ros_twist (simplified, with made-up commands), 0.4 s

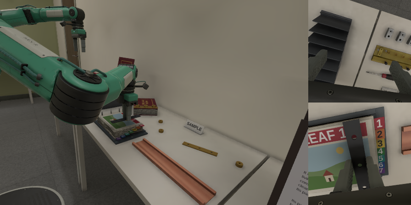R 520 -353 86, 0 0 -100, -11 -99 0, 23. L 543 197 363, 0 0 -100, 0 100 0, 110. Base. Camera 97 -930 395, 69 66 -31, 71 -71 6

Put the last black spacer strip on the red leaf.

right_twist: {linear: {x: 0.022, y: 0.229, z: 0.000}, angular: {x: 0.00, y: 0.00, z: 0.00}}
right_gripper: {position: 0.000}
left_twist: {linear: {x: 0.000, y: 0.001, z: 0.000}, angular: {x: 0.00, y: 0.00, z: 0.00}}
left_gripper: {position: 0.110}
cmd_vel: {linear: {x: 0.000, y: 0.000}, angular: {z: 0.000}}
